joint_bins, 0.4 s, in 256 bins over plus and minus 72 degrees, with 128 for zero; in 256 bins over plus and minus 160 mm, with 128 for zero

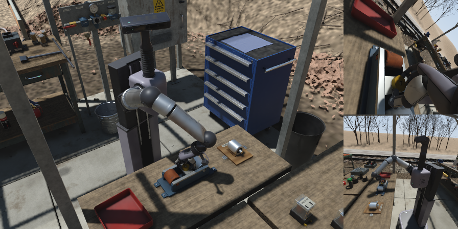R joints 127 13 23 83 143 89 -5, 461 -183 924, 0 1 -100, -85 -53 0, 19, tips 14 17 91, 14 59 91, 5 37 58, -8 34 52. Torso joints 745. Base. Camera 1052 -826 1870, -58 56 -59, 72 69 -4

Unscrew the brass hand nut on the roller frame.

143 131 130 163 83 102 91 12 128 128 128 128 128 128 128 128 126 128 128 126 128 128 128 128
